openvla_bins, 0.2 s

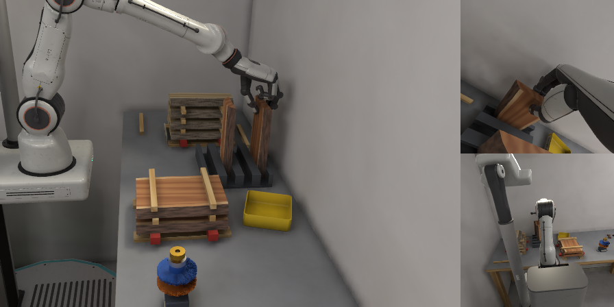R 104 -150 1477, 13 87 48, 97 -20 11, 16, tips 22 48 176, 34 85 177, 10 85 178, -14 57 88, -30 57 79. Base. Camera 741, 8 -89 -44

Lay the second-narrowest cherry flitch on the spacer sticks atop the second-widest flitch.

130 108 118 128 128 128 2 128 128 128 128 128 128 128 128 128 128 129 126 127 129 127 128 128 128
